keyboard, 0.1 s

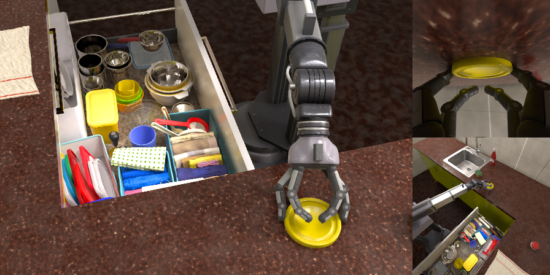R 214 800 512, -1 61 -79, 100 -1 -1, 101, tips 18 -56 146, 18 61 146, -18 13 144, -18 -13 144. Camera 1726, 1 75 66, 100 -1 0

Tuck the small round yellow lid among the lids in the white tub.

> a3 r13 w4 k4 x15
